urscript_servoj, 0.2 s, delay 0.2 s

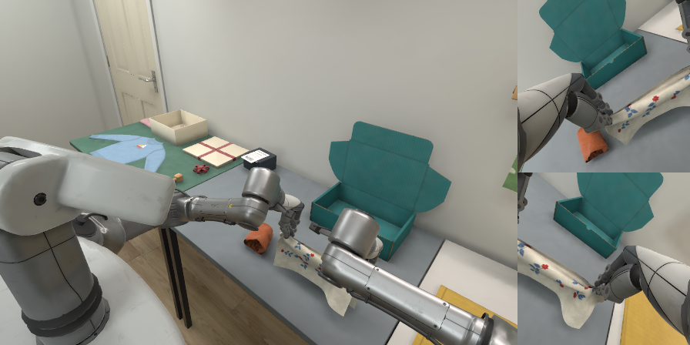R joints 72 52 -72 130 46 -89 91, 596 -97 135, 0 0 -100, 100 2 0, 0, tips 17 42 134, 26 54 136, 5 53 134, -11 51 132. L joints 51 37 -46 128 34 -109 73, 593 108 134, 0 0 -100, -100 -2 0, 0, tips 16 -38 135, 25 -51 135, 9 -53 136, -11 -52 131. Torso joints 647. Base. Camera 48 -272 724, 63 58 -51, 68 -73 1
servoj([1.2600, 0.9097, -1.2558, 2.2619, 0.7991, -1.5449, 1.5955]) # right
rq_move(255) # right
set_thumb([0.017, 0.042, 0.134]) # right
set_index([0.026, 0.054, 0.136]) # right
set_middle([0.005, 0.053, 0.134]) # right
set_ring([-0.011, 0.051, 0.132]) # right
servoj([0.8953, 0.6490, -0.7994, 2.2391, 0.5953, -1.8969, 1.2781]) # left
rq_move(255) # left
set_thumb([0.016, -0.038, 0.135]) # left
set_index([0.025, -0.051, 0.135]) # left
set_middle([0.009, -0.053, 0.136]) # left
set_ring([-0.011, -0.052, 0.131]) # left
set_torso([0.647])
set_base([0.000, 0.000, 0.0000])

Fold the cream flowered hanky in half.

servoj([1.1724, 0.8768, -1.3353, 2.1985, 0.4524, -1.4773, 1.6235]) # right
set_thumb([0.021, 0.074, 0.119]) # right
set_index([0.020, 0.034, 0.126]) # right
set_middle([0.006, 0.047, 0.131]) # right
set_ring([-0.011, 0.052, 0.132]) # right
servoj([0.8359, 0.6648, -0.9147, 2.1761, 0.2980, -1.6987, 1.2679]) # left
set_thumb([0.020, -0.072, 0.119]) # left
set_index([0.019, -0.034, 0.126]) # left
set_middle([0.006, -0.041, 0.130]) # left
set_ring([-0.011, -0.052, 0.132]) # left
set_base([0.000, 0.000, 0.0001])
